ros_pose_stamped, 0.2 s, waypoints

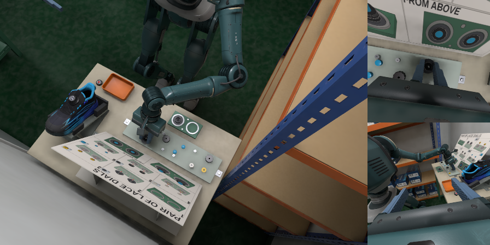R 325 -237 247, 6 97 -22, 100 -6 2, 110. L 587 215 30, 41 0 -91, -3 -100 -1, 22. Base. Camera 778 473 1015, -30 -16 -94, -50 87 1
right_pose: {position: {x: 0.3246, y: -0.2367, z: 0.2468}, orientation: {x: -0.564, y: -0.540, z: -0.460, w: 0.422}}
right_gripper: {position: 0.1100}
left_pose: {position: {x: 0.5869, y: 0.2147, z: 0.0296}, orientation: {x: -0.977, y: 0.017, z: -0.210, w: 0.001}}
left_gripper: {position: 0.0221}
base: {forward: 0.0000, left: 0.0000, turn_left: 0.000}

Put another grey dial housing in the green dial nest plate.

left_pose: {position: {x: 0.5859, y: 0.2148, z: 0.0386}, orientation: {x: -0.977, y: 0.016, z: -0.210, w: 0.001}}
left_gripper: {position: 0.0163}
base: {forward: 0.0000, left: 0.0002, turn_left: 0.000}
